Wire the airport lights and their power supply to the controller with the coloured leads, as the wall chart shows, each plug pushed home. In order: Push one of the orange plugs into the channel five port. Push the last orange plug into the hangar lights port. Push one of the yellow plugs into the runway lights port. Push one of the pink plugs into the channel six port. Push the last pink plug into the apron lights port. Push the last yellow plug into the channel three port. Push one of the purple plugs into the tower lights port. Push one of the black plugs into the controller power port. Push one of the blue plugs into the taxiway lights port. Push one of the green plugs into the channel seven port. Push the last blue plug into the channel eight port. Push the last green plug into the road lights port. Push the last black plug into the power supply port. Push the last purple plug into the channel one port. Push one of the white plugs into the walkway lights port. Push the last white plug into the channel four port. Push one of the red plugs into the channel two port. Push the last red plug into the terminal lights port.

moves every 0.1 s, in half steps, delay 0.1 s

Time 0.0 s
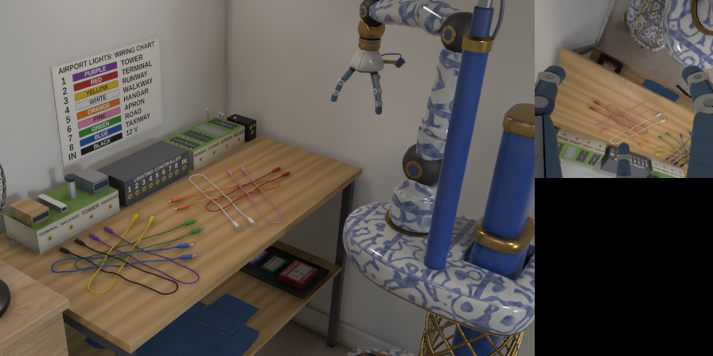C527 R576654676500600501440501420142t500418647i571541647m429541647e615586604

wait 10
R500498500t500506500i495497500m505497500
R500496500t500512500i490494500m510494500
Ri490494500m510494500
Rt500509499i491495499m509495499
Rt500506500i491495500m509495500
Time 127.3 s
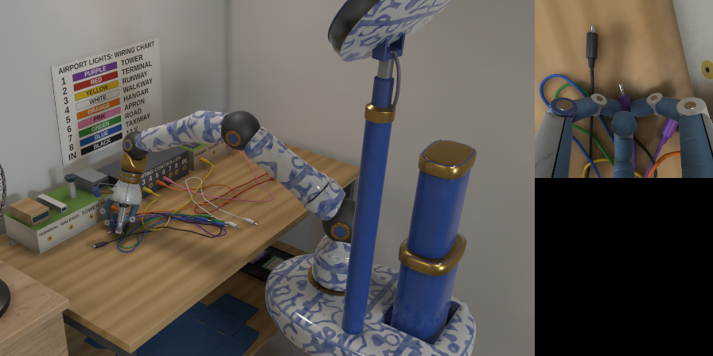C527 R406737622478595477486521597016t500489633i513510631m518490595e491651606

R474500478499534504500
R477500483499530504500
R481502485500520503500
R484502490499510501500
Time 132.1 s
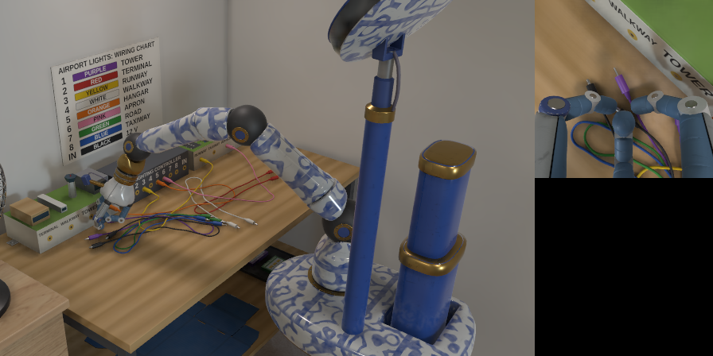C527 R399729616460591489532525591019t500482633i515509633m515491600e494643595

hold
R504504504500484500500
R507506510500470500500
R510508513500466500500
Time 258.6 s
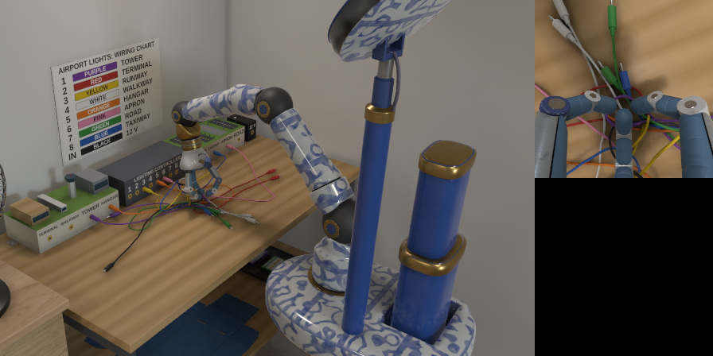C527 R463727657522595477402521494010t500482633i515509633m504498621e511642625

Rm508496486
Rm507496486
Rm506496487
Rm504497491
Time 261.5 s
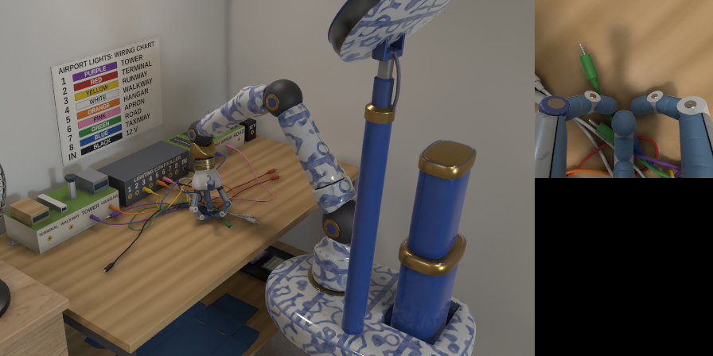C527 R470738644514595471405521524021t500482633i515509633m518490595e516635620

R500502500
R500500500
hold
hold
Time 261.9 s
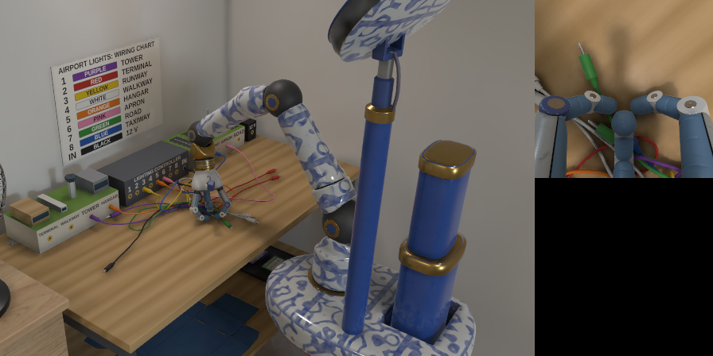C527 R470738644514595471405521524021t500482633i515509633m518490595e516635621

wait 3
R506498508
R509498517
R505498518
R499500516
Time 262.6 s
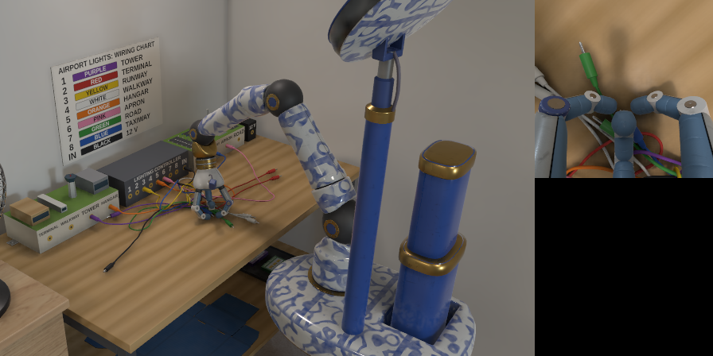C527 R471737646514595471405521524021t500482633i515509633m518490595e517635621

R493500513
R486500512
R479500499
R473500485
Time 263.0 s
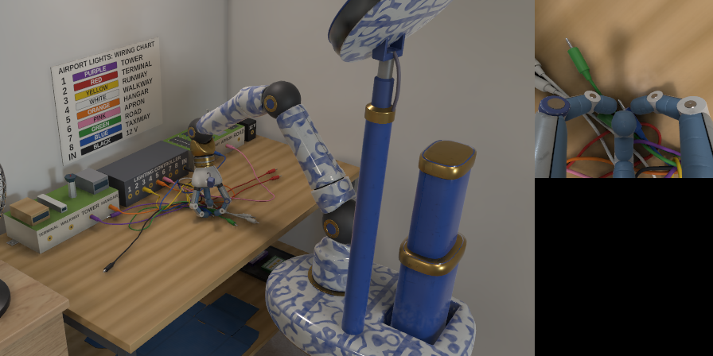C527 R469738649514595471405521524022t500482633i515509633m518490595e515637623

R469500478
R467500479
R483500489
R501500499
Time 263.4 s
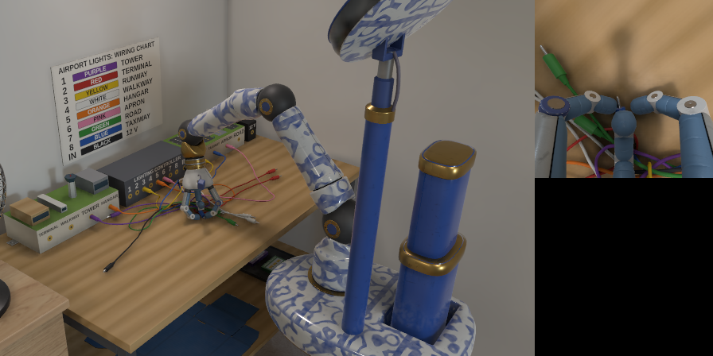C527 R463738645514595471405521524022t500482633i515509633m518490595e512638622

R509500503
hold
hold
hold
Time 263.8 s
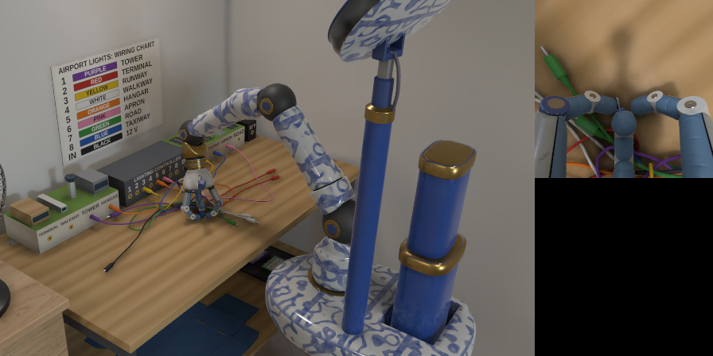C527 R463738645514595471405521524021t500482633i515509633m518490595e513638622

hold
hold
R507498501
R511498503
R507498504
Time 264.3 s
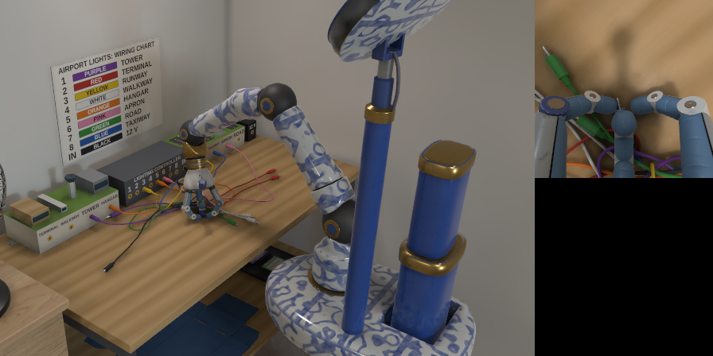C527 R464738645514595471405521524021t500482633i515509633m518490595e513638622

R500500508
R496500510
R495500511
R493500510
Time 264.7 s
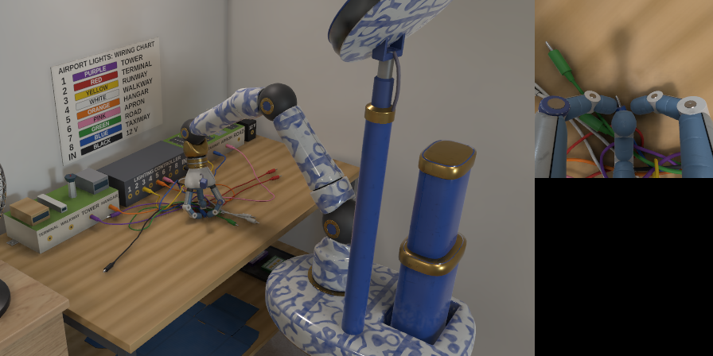C527 R464737647514595471405521524021t500482633i515509633m518490595e513638622

R495500511
R496498507
hold
hold
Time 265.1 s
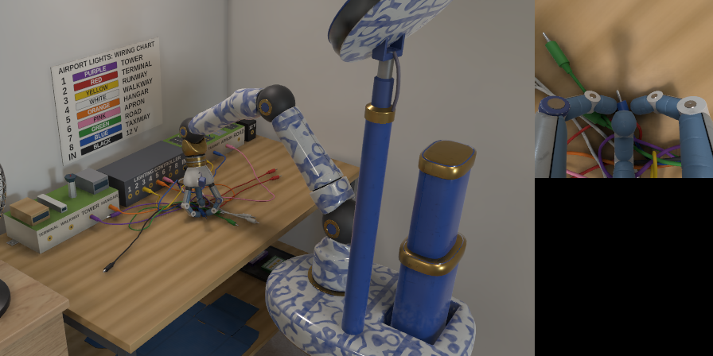C527 R463737649514595471405521524021t500482633i515509633m518490595e512640623

R500500500
Rt500502503i498499501
Rt500502503
Rt500505499i496497497
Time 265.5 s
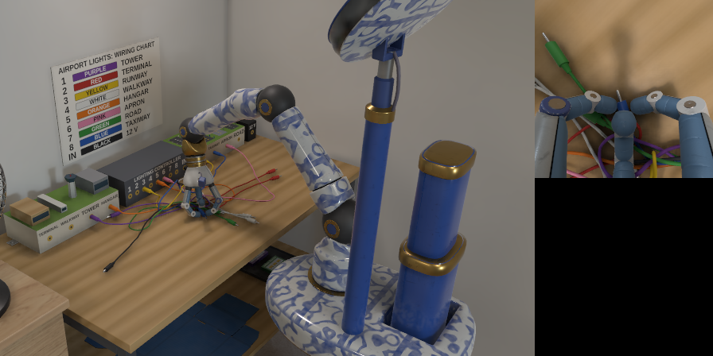C527 R463737649514595471405521524021t500483634i514509633m518490595e512640623

Rt500506498i496497498
Rt500506497i496497497
Rt500506497i496497497
Rt500506497i497497497
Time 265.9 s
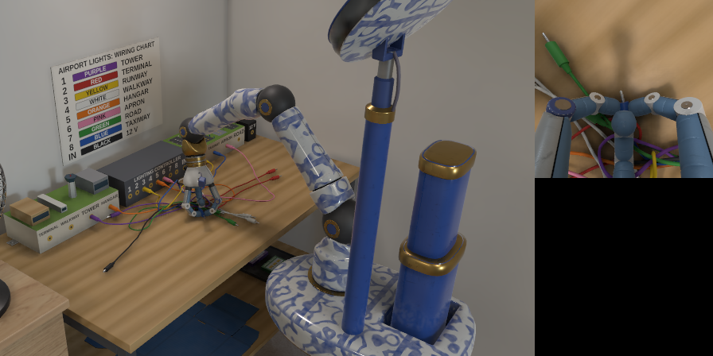C527 R463737649514595471405521524016t500487634i512508632m518490595e512640623

hold
hold
hold
R503498491i497495498
